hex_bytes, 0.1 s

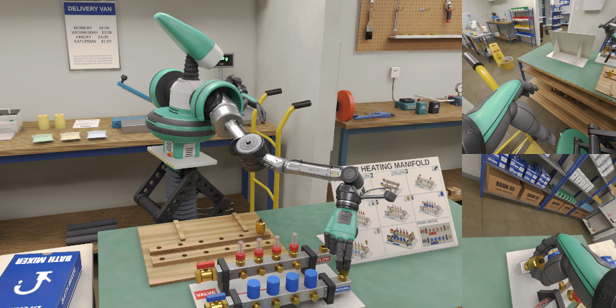R 302 614 971, 0 100 0, -41 0 -91, 23, tips 16 28 124, 24 66 125, 7 67 125, -9 41 58, -21 40 53. L 90 461 1904, -12 84 -52, -96 3 27, 96, tips 15 12 123, 21 -106 124, 4 -106 125, -13 -107 122, -28 -104 102. Base. Camera 724, 0 31 95, 100 -1 0

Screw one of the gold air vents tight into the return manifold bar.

7F68047F28037F9836E8E8008008008008008008008008007F48097FC7FC80B7E9800800800800800800000800800800800800800800800800800800800800800800800800800
